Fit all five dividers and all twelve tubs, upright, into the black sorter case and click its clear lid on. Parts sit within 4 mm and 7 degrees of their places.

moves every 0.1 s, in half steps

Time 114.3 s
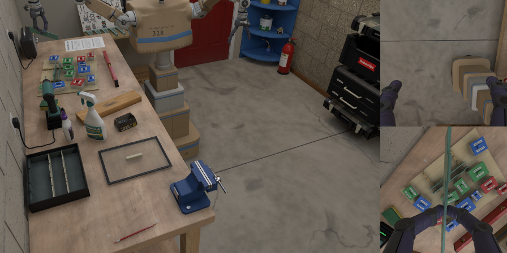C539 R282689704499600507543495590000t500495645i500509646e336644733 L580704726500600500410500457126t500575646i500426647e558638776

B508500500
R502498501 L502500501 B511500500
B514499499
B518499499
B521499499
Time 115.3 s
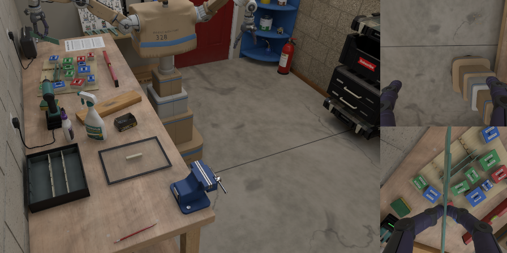C539 R290689686499600507544495590000t500494645i500508646e344645715 L588704706500600500409500458126t500575646i500426647e566638757

B539499499
B540498499
B543498499
B545498499
B548499499
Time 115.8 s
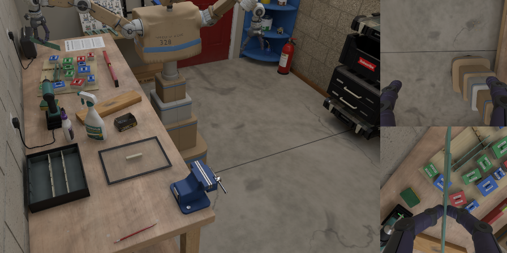C539 R298689667499600507544495590000t500494645i500508646e352645696 L596704686500600500409500458126t500575646i500426647e574638737

B548499499
B550498498
B552498498
B553498499
B554498499
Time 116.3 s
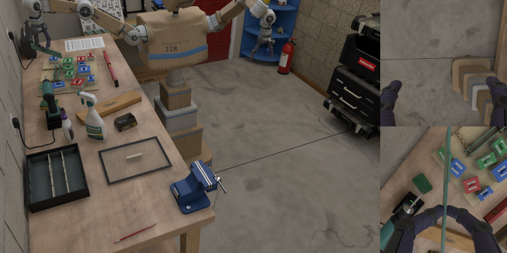C539 R307689644499600507545495589000t500494645i500508646e362645673 L605704662500600500409500459126t500575646i500426647e584638713

B556498498
B556498498
B557498499
B555498499
B556498498
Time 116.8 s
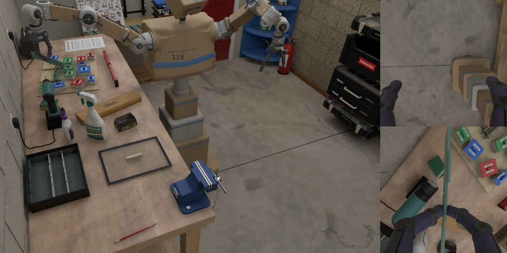C539 R318689618499600507545495589000t500494645i500508646e372645647 L616705635500600500409500459126t500575646i500426647e595638686

B556498498
B556498498
B554498499
B553498499
B553498499
